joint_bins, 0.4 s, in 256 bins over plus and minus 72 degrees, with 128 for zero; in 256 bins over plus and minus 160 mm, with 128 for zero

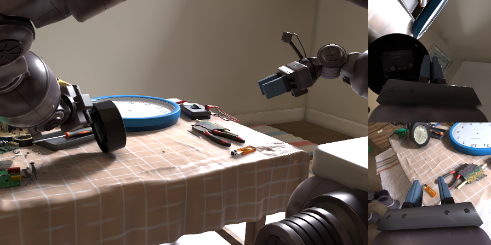R joints 32 35 -9 127 63 -46 138, 573 -113 616, 40 81 -42, 89 -45 0, 36. L joints 53 68 -35 88 10 29 -19, 741 294 562, 62 -77 -17, 48 20 86, 5. Torso joints 6. Camera -235 610 812, 83 -50 -27, -50 -86 4

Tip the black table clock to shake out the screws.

128 128 128 128 128 128 128 99 128 126 128 122 130 137 130 1 128
